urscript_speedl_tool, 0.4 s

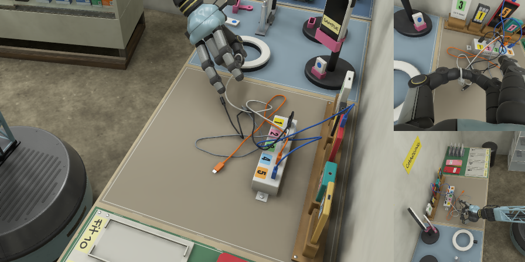R 106 625 811, 64 63 -43, -39 -22 -90, 0, tips 0 -11 159, 30 95 176, 0 8 161, -30 94 176. Camera 721, 0 73 68, 100 1 0

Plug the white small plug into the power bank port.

speedl(in_tool([-0.137, -0.034, 0.001, 0.10, -0.64, -0.01]), a=5)
rq_move(255)
set_thumb([0.000, 0.000, 0.000])
set_index([0.000, 0.000, 0.000])
set_middle([0.000, 0.000, 0.000])
set_ring([0.000, 0.000, 0.000])
